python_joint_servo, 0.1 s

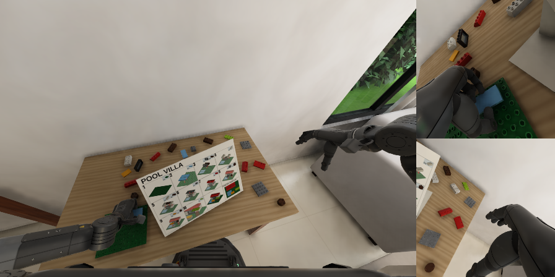R joints -2 66 19 126 71 -81 13, 367 -367 327, 0 0 -100, 96 26 0, 96, tips 15 -12 123, 21 106 124, 4 106 125, -13 107 122, -28 104 102. L joints 16 73 -80 120 -13 -56 107, 254 336 16, 0 0 -100, -97 -24 0, 16, tips 17 -25 107, 17 -67 108, 6 -45 62, -10 -42 56, -22 -42 51. Torso joints 374. Base. Head 0 47. Camera 70 0 725, 68 0 -73, 0 -100 0
right.servo_j([-0.035, 1.159, 0.333, 2.208, 1.237, -1.409, 0.224])
right.gripper.move(0.096)
right.move_thumb(0.015, -0.012, 0.123)
right.move_index(0.021, 0.106, 0.124)
right.move_middle(0.004, 0.106, 0.125)
right.move_ring(-0.013, 0.107, 0.122)
right.move_little(-0.028, 0.104, 0.102)
left.servo_j([0.287, 1.278, -1.402, 2.097, -0.229, -0.970, 1.874])
left.gripper.move(0.016)
left.move_thumb(0.017, -0.025, 0.107)
left.move_index(0.017, -0.067, 0.108)
left.move_middle(0.006, -0.045, 0.062)
left.move_ring(-0.010, -0.042, 0.056)
left.move_little(-0.022, -0.042, 0.051)
torso.move(0.374)
base.move(0.000, 0.000, 0.000)
head.move(0.000, 0.820)

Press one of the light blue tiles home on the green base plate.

left.servo_j([0.279, 1.261, -1.404, 2.068, -0.246, -0.954, 1.878])
left.gripper.move(0.001)
left.move_thumb(0.018, -0.036, 0.102)
left.move_index(0.019, -0.056, 0.103)
left.move_middle(0.006, -0.045, 0.063)
left.move_ring(-0.011, -0.042, 0.057)
left.move_little(-0.021, -0.041, 0.052)
